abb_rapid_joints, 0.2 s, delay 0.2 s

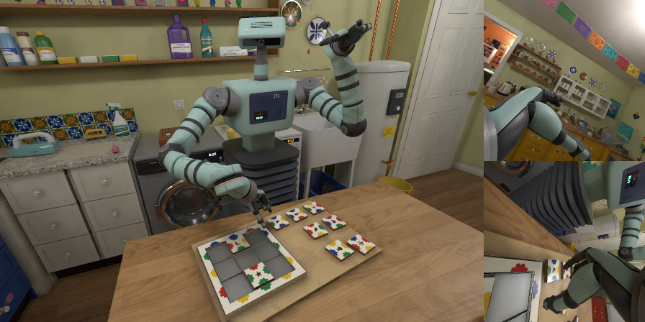R joints 41 52 -31 85 138 -105 -84, 471 -226 73, 31 32 -90, -72 70 0, 40, tips 13 4 105, 13 75 105, 5 37 62. L joints 68 12 -5 126 55 -100 124, 452 2 548, 32 -94 -10, -91 -28 -30, 81, tips 13 10 103, 18 -89 104, 3 -89 105. Torso joints 296. Camera 941 -482 487, -85 34 -40, 39 92 -5
T_ROB_R: MoveAbsJ [41.2,51.9,-30.8,85.0,137.8,-104.7,-84.5], vmax, fine, tool0;
T_ROB_R: g_MoveTo 39.9;
T_ROB_R: Set_thumb [13.0,3.5,104.7];
T_ROB_R: Set_index [13.0,75.2,105.5];
T_ROB_R: Set_middle [5.3,36.8,62.2];
T_ROB_L: MoveAbsJ [68.3,12.4,-4.5,126.4,55.1,-100.2,124.0], vmax, fine, tool0;
T_ROB_L: g_MoveTo 80.6;
T_ROB_L: Set_thumb [12.7,10.3,103.3];
T_ROB_L: Set_index [17.8,-89.0,104.3];
T_ROB_L: Set_middle [3.4,-89.5,105.3];
Set_torso [296.2];

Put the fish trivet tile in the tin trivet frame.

T_ROB_R: MoveAbsJ [53.4,42.4,-42.6,76.4,147.9,-122.5,-89.4], vmax, fine, tool0;
T_ROB_R: g_MoveTo 39.4;
T_ROB_R: Set_thumb [13.0,3.6,104.7];
T_ROB_R: Set_index [13.2,75.2,105.5];
T_ROB_R: Set_middle [5.3,36.2,61.6];
